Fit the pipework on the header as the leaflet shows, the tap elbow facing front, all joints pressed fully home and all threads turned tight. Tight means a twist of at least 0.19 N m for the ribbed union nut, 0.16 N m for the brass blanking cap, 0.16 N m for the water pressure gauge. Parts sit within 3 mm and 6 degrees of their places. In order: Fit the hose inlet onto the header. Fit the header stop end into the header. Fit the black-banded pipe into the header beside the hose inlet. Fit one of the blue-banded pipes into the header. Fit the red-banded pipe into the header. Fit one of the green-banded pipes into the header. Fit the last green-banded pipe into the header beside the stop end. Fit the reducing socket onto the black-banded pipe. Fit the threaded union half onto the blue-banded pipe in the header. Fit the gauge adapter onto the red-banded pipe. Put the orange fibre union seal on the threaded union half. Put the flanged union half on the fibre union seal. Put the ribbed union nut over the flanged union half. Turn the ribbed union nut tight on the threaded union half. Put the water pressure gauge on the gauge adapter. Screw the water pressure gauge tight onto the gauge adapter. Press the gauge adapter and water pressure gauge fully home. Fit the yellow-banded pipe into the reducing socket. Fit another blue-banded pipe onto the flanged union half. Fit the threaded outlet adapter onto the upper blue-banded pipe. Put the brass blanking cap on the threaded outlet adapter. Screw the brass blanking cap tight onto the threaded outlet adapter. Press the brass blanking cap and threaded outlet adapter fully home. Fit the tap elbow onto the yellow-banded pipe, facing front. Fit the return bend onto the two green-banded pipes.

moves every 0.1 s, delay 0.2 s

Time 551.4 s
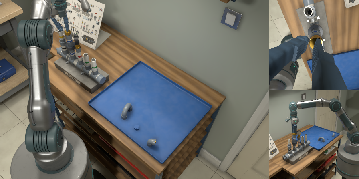C551 R412726533501600499596500528015e412657438

hold
R500498499500498500500
R501498499500494500507
R502499500500489500500
R503499501501485500510
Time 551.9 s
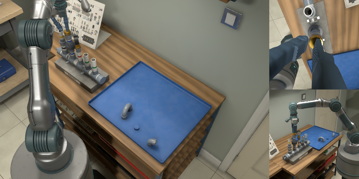C551 R412726533501600499595500530015e412657439

R503499503501482500500
R503499503500481500505
R503499503500481500500
R503499502500482500506
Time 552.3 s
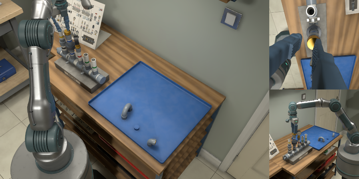C551 R413726534501600499587500550032e412658440

R503498502501482500500
R503498502500481500505
R503498503500481500500
R503500503500482500504
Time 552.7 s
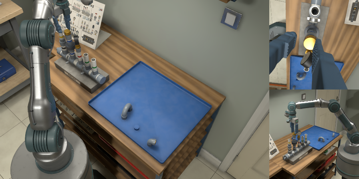C551 R414726536501600499571500571043e413659441

R503502502501484500500
R503506501501486500500
R502515499500491500500
R500524498500497500495
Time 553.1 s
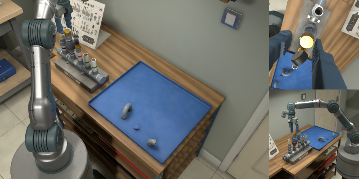C551 R415726537501600499551500586048e413660443

R499523498
R499515497
R500507497
hold
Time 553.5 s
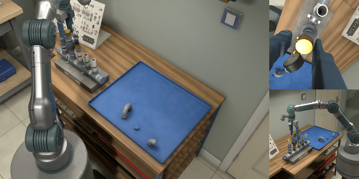C551 R415735538501600499547500588043e413660443

hold
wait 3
R499498498500500500493
R499499498500500500490
hold
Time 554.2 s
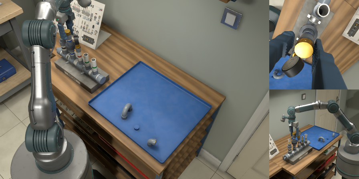C551 R415736537501600499547500588043e413660443

R500500498500500500460
R500500498500500500490
R500501498500500500490
R500503498500500500490
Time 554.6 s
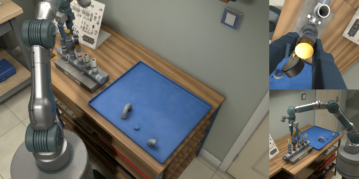C551 R415737537501600499547500588034e413660443

R500505498
R500507497
R500508497
hold
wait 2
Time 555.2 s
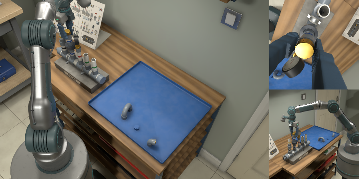C551 R415737537501600500547500588034e413660443

R500508498
R500508499
R500506499
R500503499
R500502499
R500501499501500500511
